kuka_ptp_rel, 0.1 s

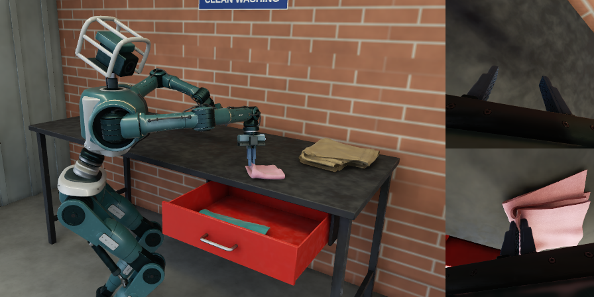R joints 95 0 -103 45 92 -95 -47, 587 -68 840, 0 -25 -97, 100 2 -1, 5. L joints 120 57 -121 114 -116 82 -53, 513 344 911, 47 40 -79, 86 -42 30, 70. Torso joints 270. Base. Camera 172 -1599 1377, 18 94 -29, 98 -18 3

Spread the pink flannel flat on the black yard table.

R: PTP_REL {A1 0.06, A2 0.52, A3 0.06, A4 1.18, A5 -0.02, A6 0.01, A7 0.66}
R: GRIP(25.6)
